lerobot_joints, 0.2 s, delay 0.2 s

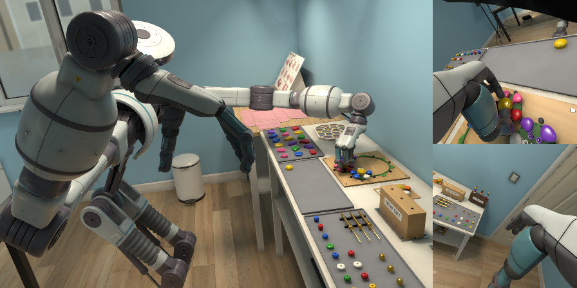R joints 16 82 65 97 87 -105 0, 475 -703 1300, 0 0 -100, 100 0 0, 119, tips 21 -14 152, 30 130 154, 6 130 155. L joints 107 20 -76 51 112 -92 -94, 851 79 878, 0 0 -100, 54 84 0, 13, tips 24 -35 133, 26 -81 134, 9 -54 86. Torso joints 409. Camera 611 -1231 1546, -19 91 -37, 98 15 -13
{"right_j1.pos": 16.4, "right_j2.pos": 82.2, "right_j3.pos": 64.8, "right_j4.pos": 97.3, "right_j5.pos": 86.7, "right_j6.pos": -104.8, "right_j7.pos": 0.3, "right_grip.pos": 100, "right_thumb_x.pos": 21.3, "right_thumb_y.pos": -13.6, "right_thumb_z.pos": 151.9, "right_index_x.pos": 29.9, "right_index_y.pos": 129.6, "right_index_z.pos": 153.6, "right_middle_x.pos": 5.7, "right_middle_y.pos": 130.3, "right_middle_z.pos": 154.5, "left_j1.pos": 106.6, "left_j2.pos": 20.5, "left_j3.pos": -76.4, "left_j4.pos": 50.5, "left_j5.pos": 111.9, "left_j6.pos": -92.0, "left_j7.pos": -93.5, "left_grip.pos": 11, "left_thumb_x.pos": 24.3, "left_thumb_y.pos": -34.8, "left_thumb_z.pos": 132.8, "left_index_x.pos": 25.9, "left_index_y.pos": -81.1, "left_index_z.pos": 134.4, "left_middle_x.pos": 8.7, "left_middle_y.pos": -54.4, "left_middle_z.pos": 85.6, "t1.pos": 409.0}

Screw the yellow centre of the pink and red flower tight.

{"right_j1.pos": 16.5, "right_j2.pos": 82.3, "right_j3.pos": 64.9, "right_j4.pos": 97.4, "right_j5.pos": 86.8, "right_j6.pos": -104.9, "right_j7.pos": 0.4, "right_grip.pos": 100, "right_thumb_x.pos": 21.2, "right_thumb_y.pos": -13.5, "right_thumb_z.pos": 151.9, "right_index_x.pos": 30.0, "right_index_y.pos": 129.5, "right_index_z.pos": 153.6, "right_middle_x.pos": 5.7, "right_middle_y.pos": 130.2, "right_middle_z.pos": 154.5, "left_j1.pos": 105.6, "left_j2.pos": 29.3, "left_j3.pos": -77.4, "left_j4.pos": 65.2, "left_j5.pos": 109.9, "left_j6.pos": -73.5, "left_j7.pos": -65.5, "left_grip.pos": 15, "left_thumb_x.pos": 24.3, "left_thumb_y.pos": -30.1, "left_thumb_z.pos": 132.7, "left_index_x.pos": 24.9, "left_index_y.pos": -85.1, "left_index_z.pos": 134.4, "left_middle_x.pos": 8.7, "left_middle_y.pos": -54.4, "left_middle_z.pos": 88.6, "t1.pos": 408.3}
